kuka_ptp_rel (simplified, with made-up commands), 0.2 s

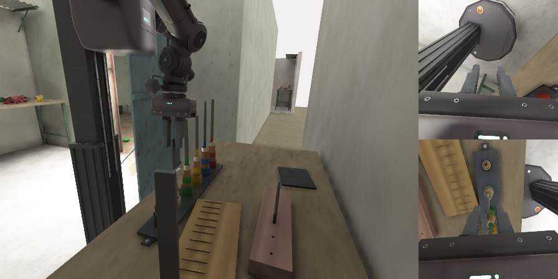R joints 84 62 -122 131 -69 -27 -97, 265 -252 211, -3 -10 -99, -96 29 0, 26. L joints 59 78 -120 131 -41 -23 -137, 143 219 156, -19 -23 -96, 97 10 -21, 30. Torso joints 922. Base. Camera 389 -784 379, -5 96 -28, 100 6 2

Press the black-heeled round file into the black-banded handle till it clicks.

R: PTP_REL {A1 0.08, A2 0.00, A3 0.06, A4 0.11, A5 -0.14, A6 0.07, A7 0.14}
